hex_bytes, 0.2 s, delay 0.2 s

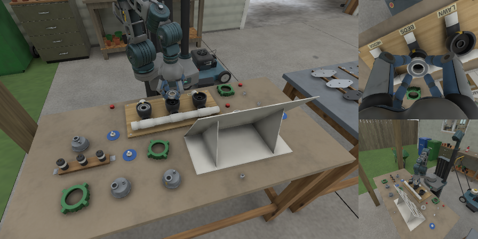R -37 519 678, 0 100 0, 62 0 -79, 52, tips 0 -37 157, 36 0 157, 0 35 157, -35 0 157. Base. Camera 647, -1 72 70, 100 1 0

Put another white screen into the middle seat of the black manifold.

8007FD8A2800800800C3F800800800800800800800800800800800800800800800
